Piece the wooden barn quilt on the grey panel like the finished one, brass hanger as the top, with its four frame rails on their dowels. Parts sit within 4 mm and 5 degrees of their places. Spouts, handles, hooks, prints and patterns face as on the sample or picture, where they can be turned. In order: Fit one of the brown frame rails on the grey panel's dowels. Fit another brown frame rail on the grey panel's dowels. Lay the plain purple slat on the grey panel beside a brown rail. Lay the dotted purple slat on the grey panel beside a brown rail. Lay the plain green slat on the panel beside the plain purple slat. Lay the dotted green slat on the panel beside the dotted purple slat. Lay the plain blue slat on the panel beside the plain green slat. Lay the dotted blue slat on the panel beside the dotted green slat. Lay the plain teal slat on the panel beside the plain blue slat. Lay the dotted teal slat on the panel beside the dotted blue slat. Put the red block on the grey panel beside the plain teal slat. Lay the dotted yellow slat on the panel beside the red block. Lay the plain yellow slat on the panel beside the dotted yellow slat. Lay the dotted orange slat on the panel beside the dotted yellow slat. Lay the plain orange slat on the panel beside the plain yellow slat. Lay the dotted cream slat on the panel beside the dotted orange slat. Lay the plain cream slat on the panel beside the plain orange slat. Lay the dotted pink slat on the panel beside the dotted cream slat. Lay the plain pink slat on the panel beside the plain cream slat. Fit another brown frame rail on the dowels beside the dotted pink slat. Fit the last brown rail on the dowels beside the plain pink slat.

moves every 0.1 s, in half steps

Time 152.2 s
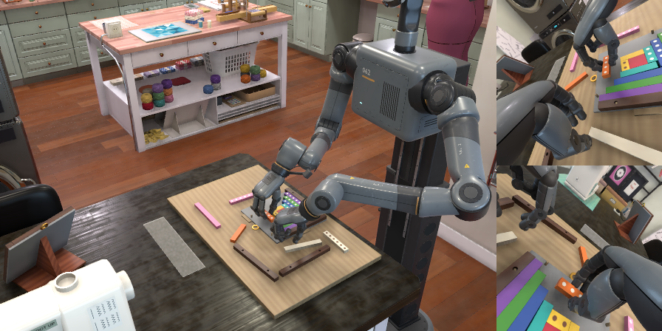C532 R508733556497600498417497444013t517532623i525561624m506561624r487542557e570705651 L524731522498600502591502459024t517473624i525433625m506433625r487460566e632673487

hold
R500500500
R498508499500498500500
R498516499499496497500t501507498i500496499 L500500500
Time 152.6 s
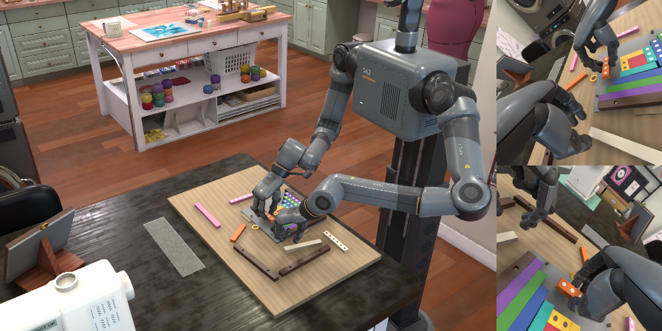C532 R508734556498600498418497443013t517532623i525561624m506561624r487542557e569705651 L524731522498600502591502459024t517473624i525433625m506433625r487460566e632673487

R498518499499496497500t500502500i500499500m500499500
R500516500500498500500t500499500i500501500m500501500
R500512500t500499500i500501500m500502500
R502506501t500498500i500502500m500502500
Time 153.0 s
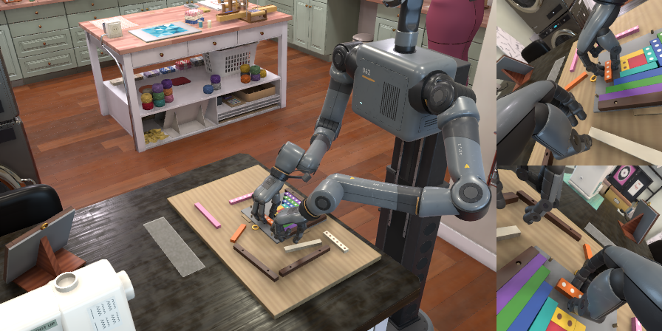C532 R508737556498600497419497442016t517530624i525563624m506563624r487542557e569705651 L524731522498600502591502459024t517473624i525433625m506433625r487460566e632673487

R500502500t500498500i500503500m500503500
R500500500t500497500i500503500
Rm500503500r500499504
Rr500499505
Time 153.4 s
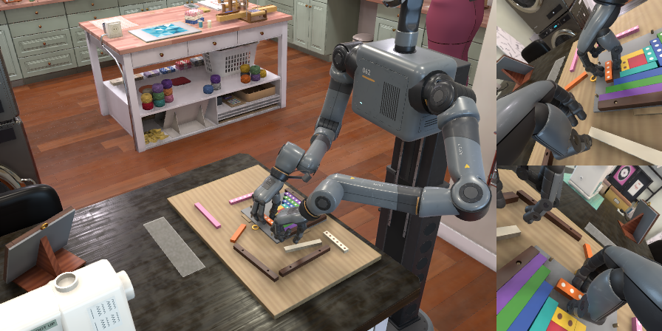C532 R508737556498600497419497442022t516527624i525566624m506566624r487542558e569705651 L524731522498600502591502459024t517473624i525433625m506433625r487460566e632673487

R500500500501500498500i500501500r500499505
R499498497508500488500r500499505
R497494496515502479500r500499504e458492472
R496494495518502473500r500500503e440486471
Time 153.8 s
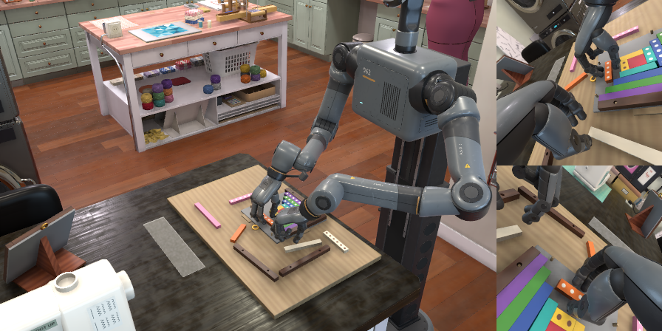C532 R508737556509600505419510442023t516527624i525567624m506567624r487540565e565704648 L524731522498600502591502459024t517473624i525433625m506433625r487460566e632673487

R496496495520502474500r500500502
R496494495518502473500e450482463
R500494496517502475500e448478471
R506494505512502486500
